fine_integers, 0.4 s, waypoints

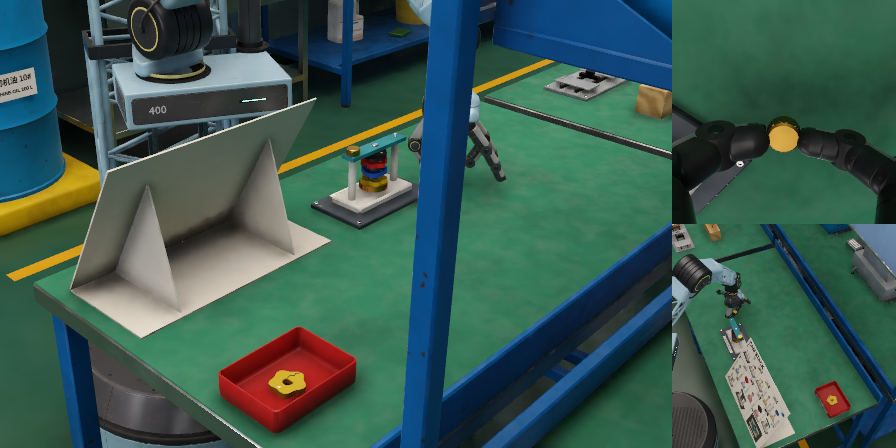R 431 484 888, 1 2 -100, 42 91 3, 19, tips 0 -23 158, 30 101 173, 0 20 160, -30 105 172. Base. Camera 1905 -309 1640, -83 31 -47, 34 94 2
43128,48412,88846,6689,30593,371,1935,0,-2287,15770,3034,10143,17346,0,1978,15960,-3034,10550,17152,0,0,0

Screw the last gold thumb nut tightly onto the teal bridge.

42424,48384,95207,-4686,31099,419,433,0,-1491,15374,3034,9693,17588,0,682,15359,-3034,10085,17410,11,3,5
